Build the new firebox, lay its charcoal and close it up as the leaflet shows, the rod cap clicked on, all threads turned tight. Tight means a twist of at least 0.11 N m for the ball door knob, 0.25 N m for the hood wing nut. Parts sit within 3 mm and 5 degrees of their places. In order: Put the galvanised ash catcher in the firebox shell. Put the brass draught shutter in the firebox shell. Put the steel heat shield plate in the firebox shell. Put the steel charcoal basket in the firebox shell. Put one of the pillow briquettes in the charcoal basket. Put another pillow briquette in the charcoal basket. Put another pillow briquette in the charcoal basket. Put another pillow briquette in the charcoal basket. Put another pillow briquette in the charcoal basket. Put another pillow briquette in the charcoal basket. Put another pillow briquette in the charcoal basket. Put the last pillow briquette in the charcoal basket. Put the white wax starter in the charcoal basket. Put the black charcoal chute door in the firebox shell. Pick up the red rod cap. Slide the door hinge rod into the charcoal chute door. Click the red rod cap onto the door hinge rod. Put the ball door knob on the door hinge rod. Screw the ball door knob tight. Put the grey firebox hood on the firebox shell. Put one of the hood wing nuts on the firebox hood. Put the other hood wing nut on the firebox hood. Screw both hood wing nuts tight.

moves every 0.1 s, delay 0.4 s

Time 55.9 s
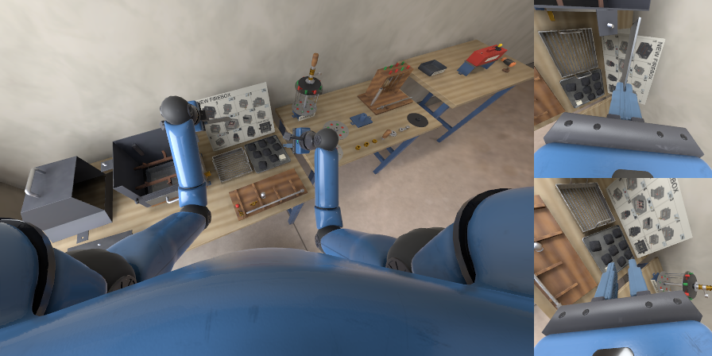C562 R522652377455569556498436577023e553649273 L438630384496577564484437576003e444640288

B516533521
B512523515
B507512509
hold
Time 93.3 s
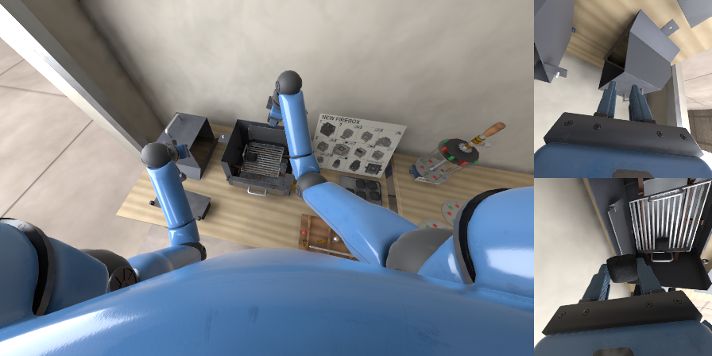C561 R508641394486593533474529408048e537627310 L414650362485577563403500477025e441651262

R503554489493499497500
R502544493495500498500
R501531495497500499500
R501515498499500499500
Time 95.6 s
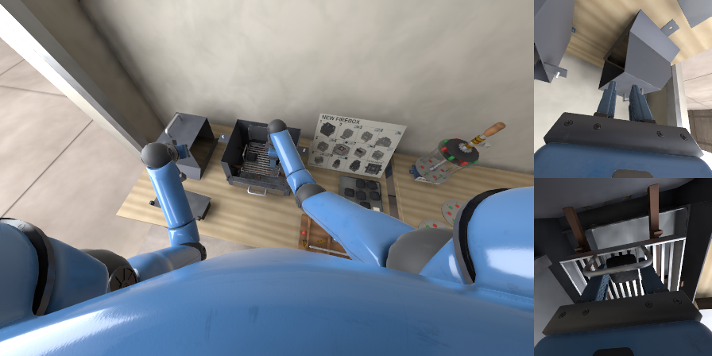C562 R511694379499600500478500403054e536633303 L414650362485577563403500477025e441651262

R503440508509498502500
R507441514514497503500
R519449521519496503500
R531459526522495502500
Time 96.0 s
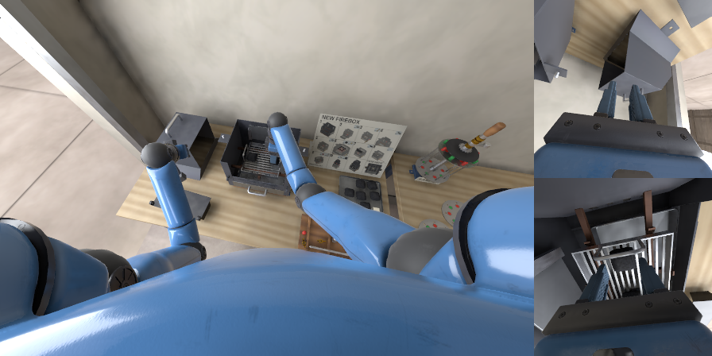C562 R511682379499600501478501403056e537633303 L414650362485577563403500477025e441651261

R545476526520497499500
R556492522516499496500
R561506515511500495500
R560515507506501494500
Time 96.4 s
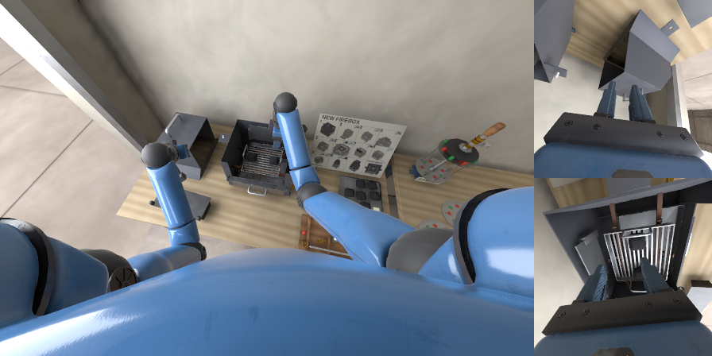C561 R515657385494597522482521404061e539633303 L414650362485577563403500477025e441651262

R559522500502503493500
R557526495499503493500
R555528490497503493500
R553530485495504494500
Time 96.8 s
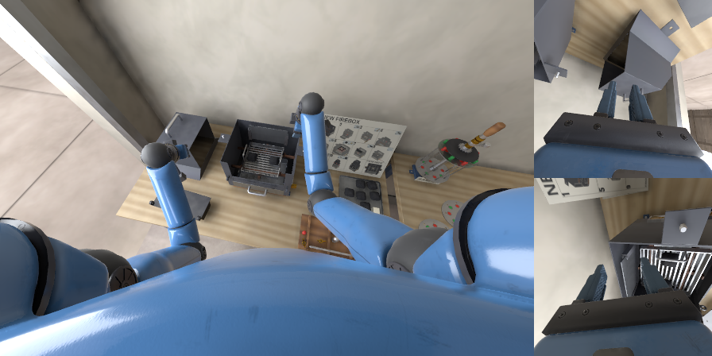C562 R538652394497589545486544411061e548638299 L414650362485577563403500477025e441651262

R551533481494504495500
R549533478493504496500
R546534474491504496500
R543535470490504497500
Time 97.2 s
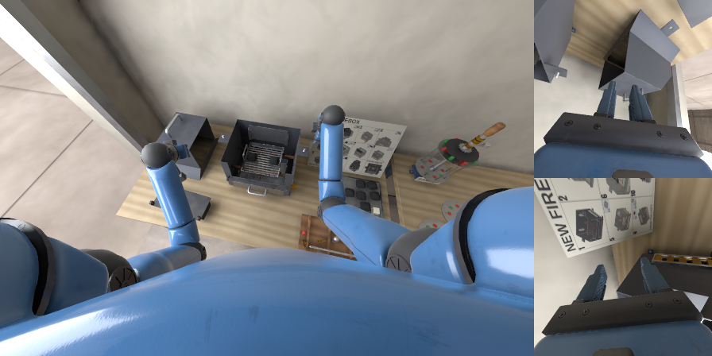C562 R564663393508589544487545412061e556641293 L414650362485577563403500477025e441651262

R540536467489504498500
R538536464489504498500
R535535462489504499500
R531536459488504501500
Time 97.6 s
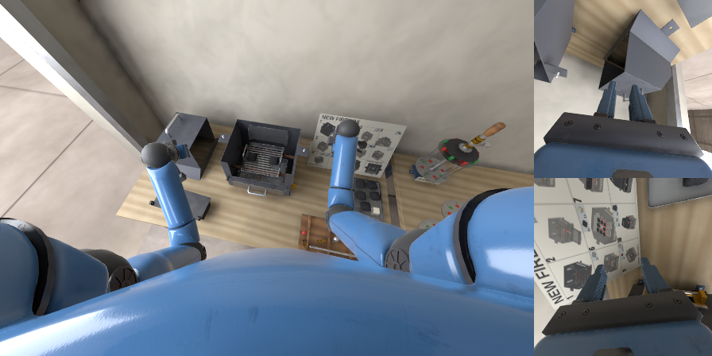C562 R585678383516593533484535408061e562644288 L414650362485577563403500477025e441651262

R527536459488504501500
R522535460488504501500
R515530468491503501500
R509523478494502501500
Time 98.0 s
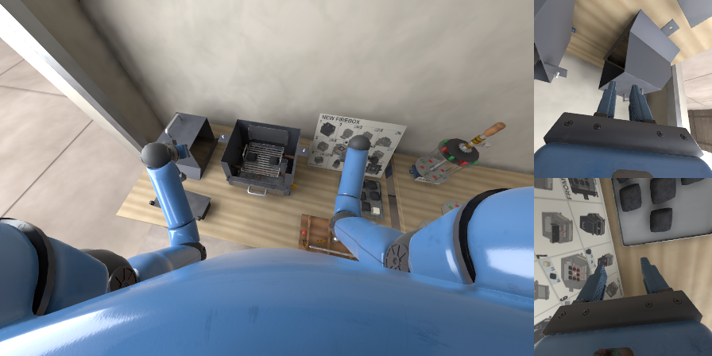C562 R603694367519597516479520404061e566645282 L414650362485577563403500477025e441651262

R504512489497501501500
R501502497
hold
hold
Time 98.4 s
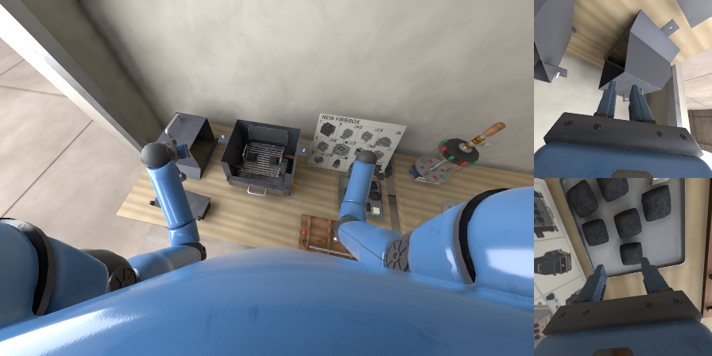C561 R612709350517599498474503404061e568646279 L414650362485577563403500477025e441651262

R501511499499501500500
R501522498499502499500
R501523498
R500518499500501500500
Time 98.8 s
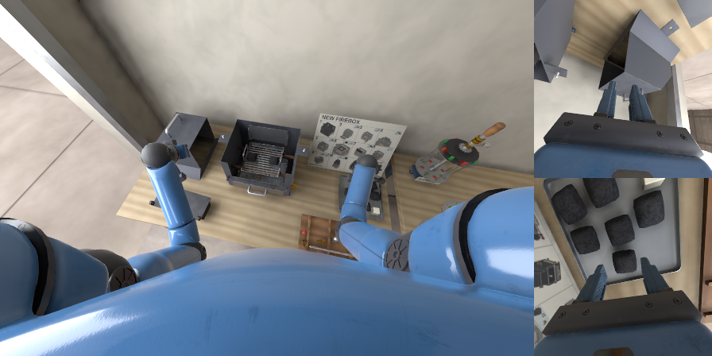C562 R614712347516599496473500404061e569646279 L414650362485577563403500477025e441651262

R500510500
hold
hold
R500499500500500500484
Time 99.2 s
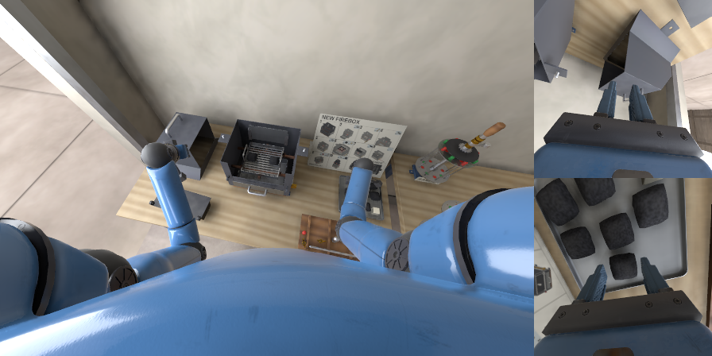C562 R614720347517598494471499404061e569646280 L414650362485577563403500477025e441651262

hold
hold
hold
hold
hold
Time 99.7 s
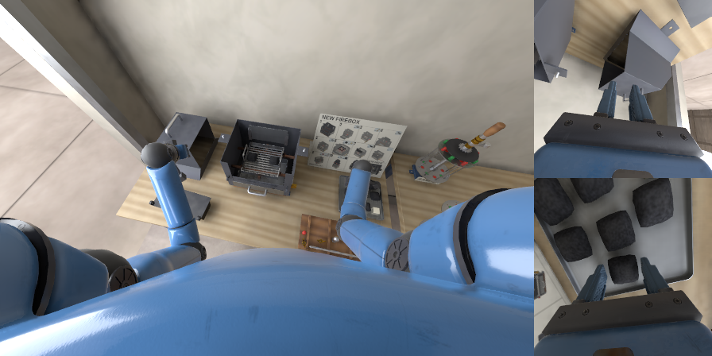C561 R614722347517598494471499404061e570646281 L414650362485577563403500477025e441651262

hold
R500500500500500500496
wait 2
R500486500
R499471501501499500500
R495458507502497499500
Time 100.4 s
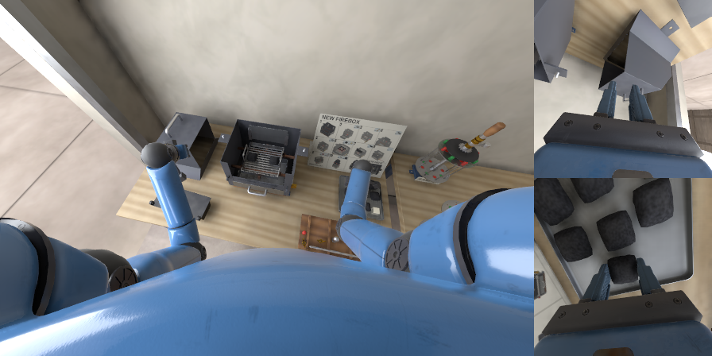C561 R614722347517598494471499404048e570646281 L414650362485577563403500477025e441651262

R490450513503495499500
R484448522504492499500
R479451529506488499500
R473454533507486499500
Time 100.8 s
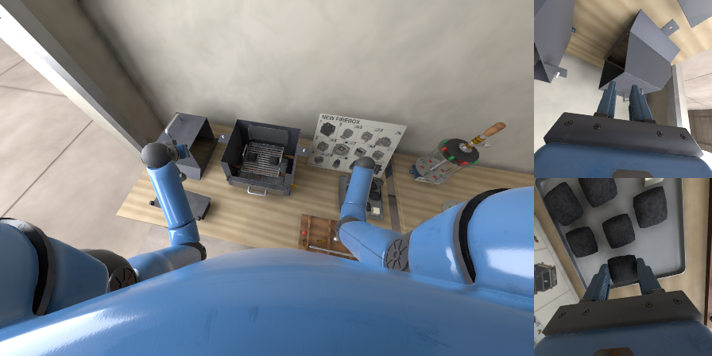C562 R613714347517598496472501404047e569646279 L414650362485577563403500477025e441651261

R467458534507485499500
R463461535507483499500
R460464534507482499500
R457467532506482499500
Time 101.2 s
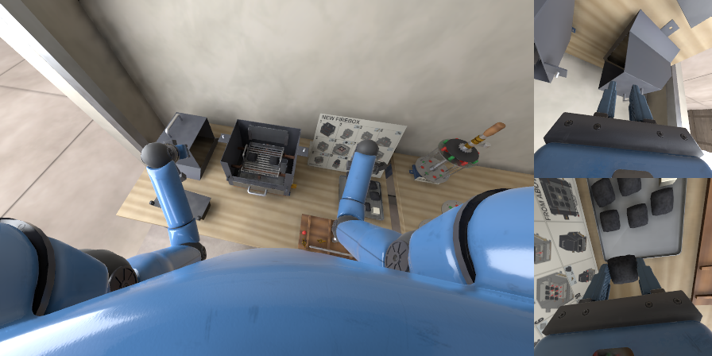C561 R606691358519598506486509401047e567646280 L414650362485577563403500477025e441651262

R454469531506482499500
R451471528505481500500
R449473526505481500500
R447476524504481500500
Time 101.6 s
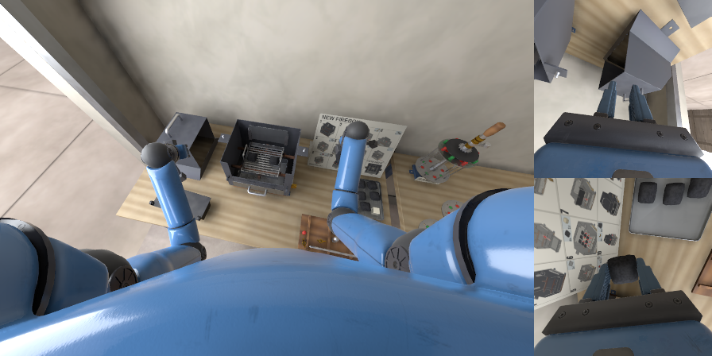C562 R589675373517596521512519403047e563644286 L414650362485577563403500477025e441651262

R444479522503480500500
R442481519503479500500
R441484516502479500500
R440487514501479499500
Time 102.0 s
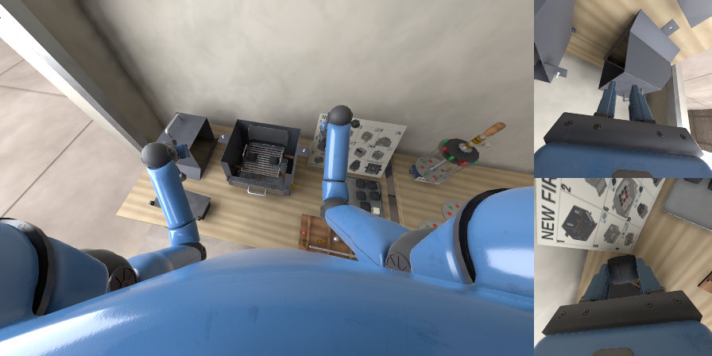C562 R566662386511594532540526412047e557641293 L414650362485577563403500477025e441651262

R440491512500480499500
R438496509499480500500
R438501507499479500500
R440509506498479499500
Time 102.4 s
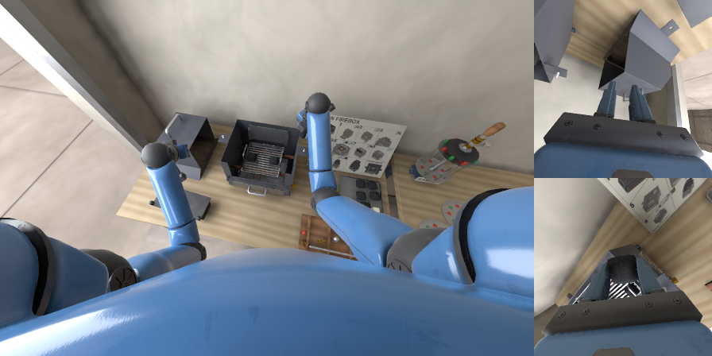C562 R540654394500593537566528430047e549636301 L414650362485577563403500477025e441651262

R441518505496481499500
R447529504496483499500
R455538503496485499500
R468544502497490499500
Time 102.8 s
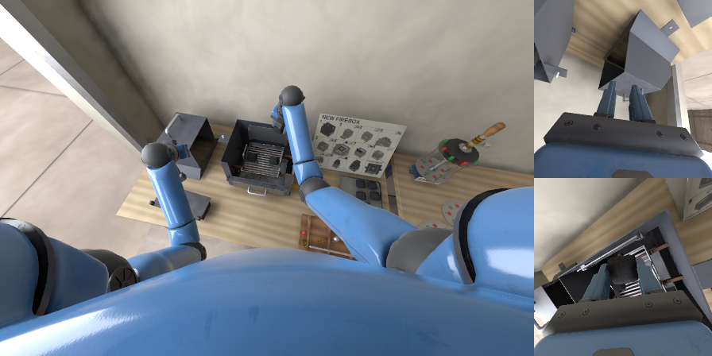C562 R513654398490594534585526454047e539630307 L414650362485577563403500477025e441651262

R481545502498494500500
R490540501499496500500
R495530501499498500500
R499517500
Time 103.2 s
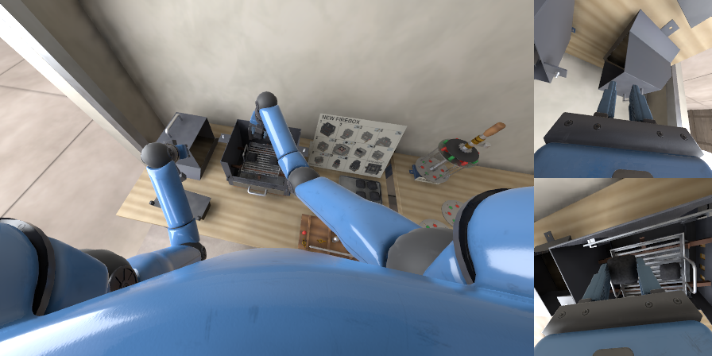C562 R491668400485596524594521475047e530623312 L414650362485577563403500477025e441651261

hold
hold
hold
R501510499
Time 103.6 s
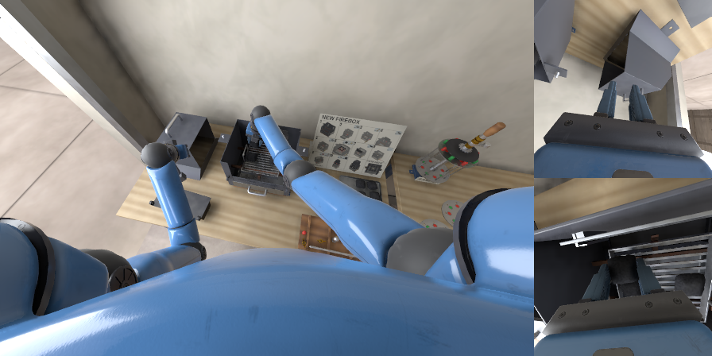C562 R486684400484597521596520480047e526618315 L414650362485577563403500477025e441651261

R502519498
R501519498
R500515499501500501510
R500508500501500501506
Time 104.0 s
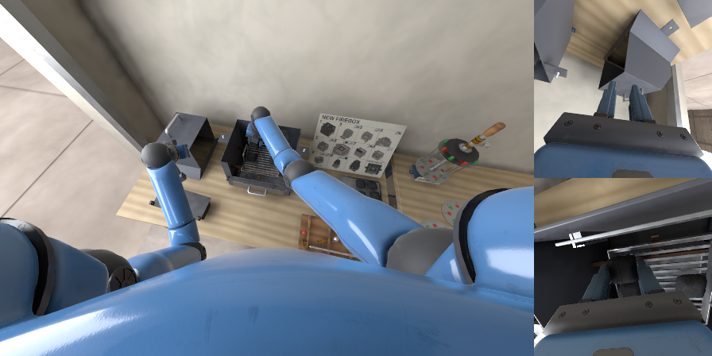C561 R486684401484596521596520479047e526618315 L414650362485577563403500477025e441651262

R501503500500500500500
hold
hold
hold
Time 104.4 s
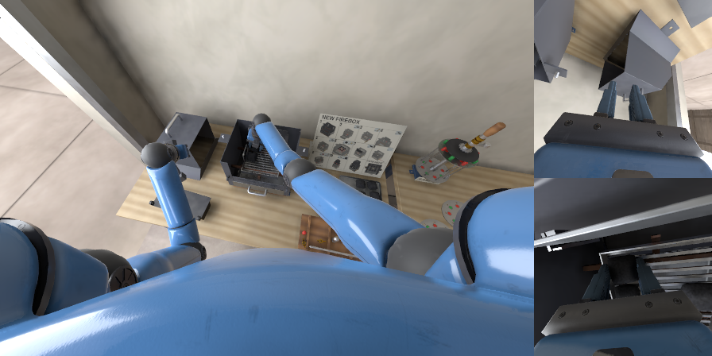C562 R486692400483596522596521479047e526617315 L414650362485577563403500477025e441651261

hold
hold
R501486497
R504470495500500500504
R509457494500501500500
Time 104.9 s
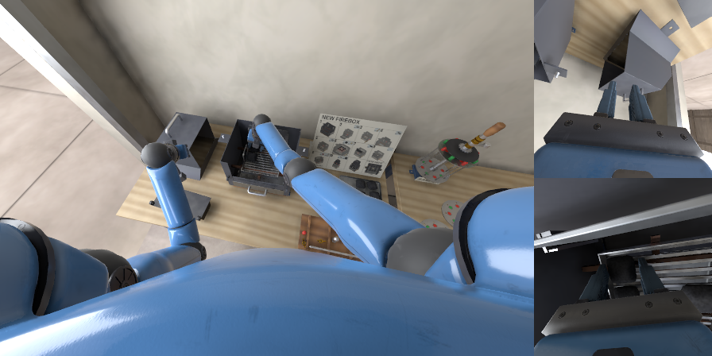C562 R486693400484596521596521479053e526616316 L414650362485577563403500477025e441651261

R515449494500503500500
R525448493499506499500
R536452493498509499500
R548461494498513499500
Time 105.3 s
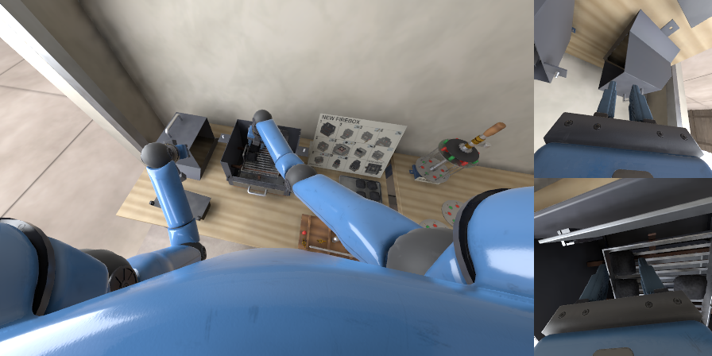C562 R488684399484596522596521479053e528620313 L414650362485577563403500477025e441651261

R557472495498516498500
R562484495498518498500
R564492496498519499500
R565499496497519499500
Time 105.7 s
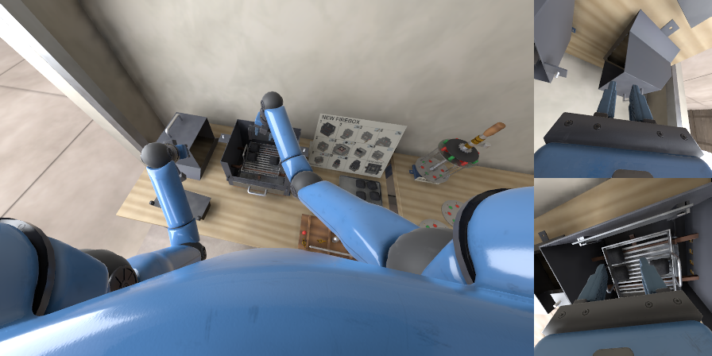C561 R500662396487596523593520469057e532626310 L414650362485577563403500477025e441651262

R565504495497520498500
R564508494498520498500
R563510493498520498500
R562513491498520498500
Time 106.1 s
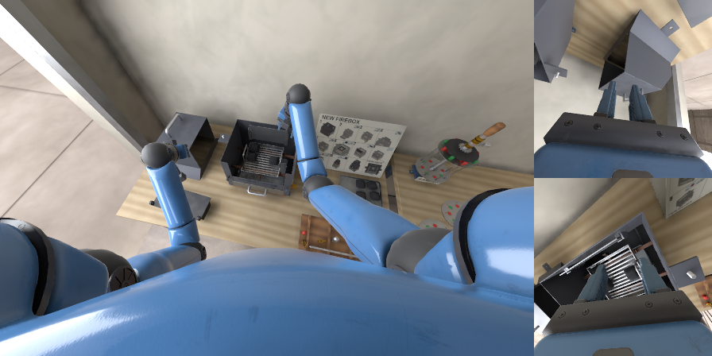C561 R527656394494597523581518444057e542630308 L414650362485577563403500477025e441651262

R561515489498520499500
R561517487497519499500
R559519485497519498500
R557520483498519498500
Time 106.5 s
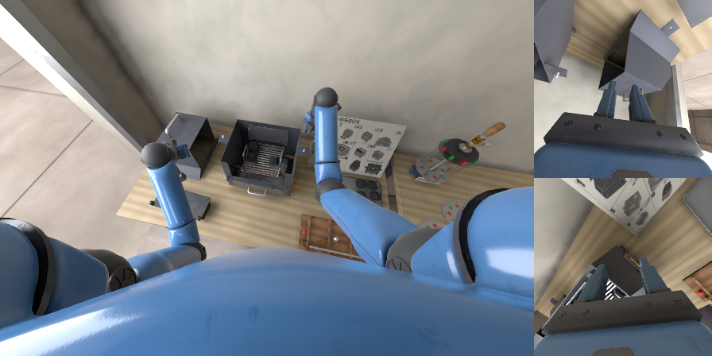C562 R556660391503598519561513422057e553632306 L414650362485577563403500477025e441651262

R556522480498518498500
R555524478497518498500
R553526477498518499500
R550529476498517499500
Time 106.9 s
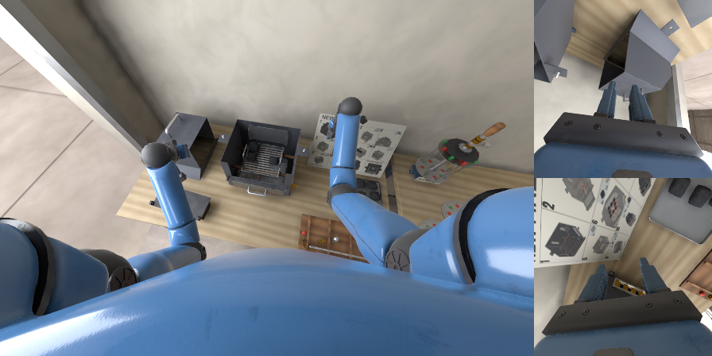C562 R582668385510599513535509407057e562635303 L414650362485577563403500477025e441651262

R548531475497516498500
R545535474497515498500
R541539475498514499500
R534544479498512499500
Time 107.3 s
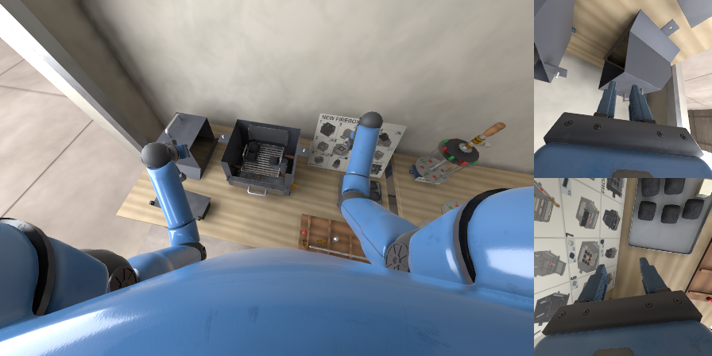C562 R607679375514599506508505400057e571637298 L414650362485577563403500477025e441651262

R526546484498509498500
R516540490499506499500
R508529495500503499500
R503514498
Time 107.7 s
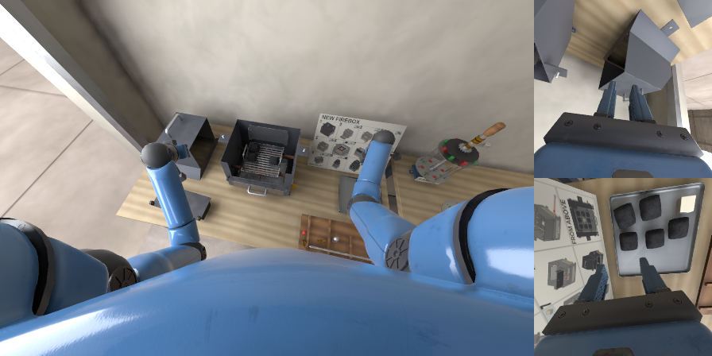C562 R626696364516599499485501401057e578637294 L414650362485577563403500477025e441651262

R500504500
hold
hold
R500499500
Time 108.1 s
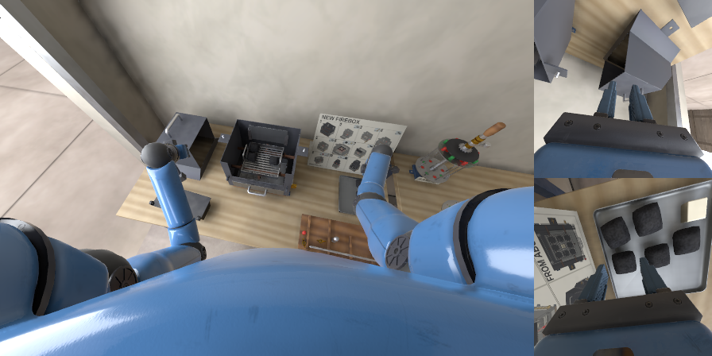C562 R632712359517598496477500403057e582634295 L414650362485577563403500477025e441651261

hold
R500506500
R499516499500499501500
R499521499500498501500
R500521500
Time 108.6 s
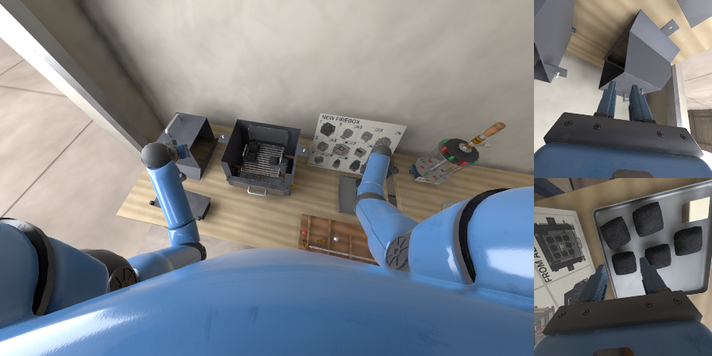C562 R633712360517598496477500403057e582634296 L414650362485577563403500477025e441651262

R500515500
hold
hold
R500499500501500500488
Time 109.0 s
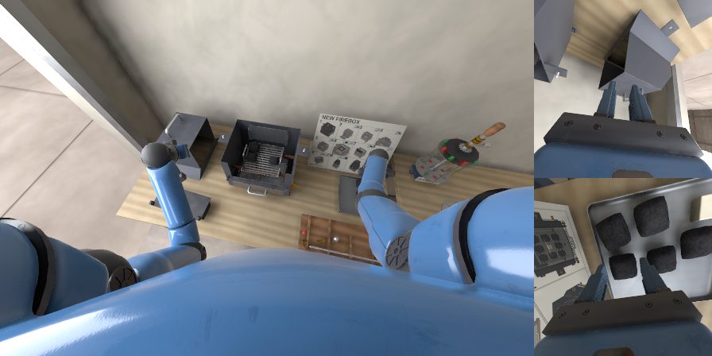C561 R632720359516599496479500402057e584633298 L414650362485577563403500477025e441651262

hold
R500500500
hold
hold
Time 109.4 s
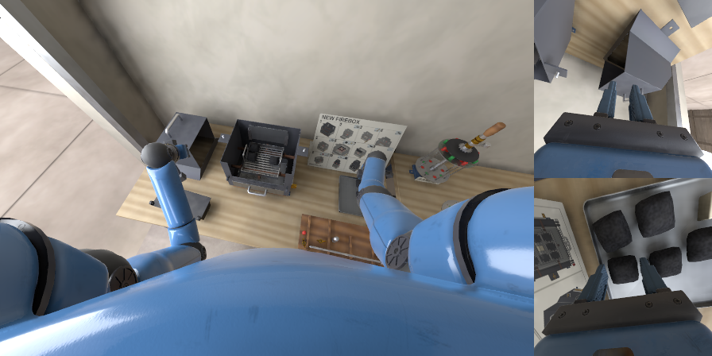C562 R632722359517599496479500402057e585631300 L414650362485577563403500477025e441651262

hold
hold
R500500500500500500495
hold
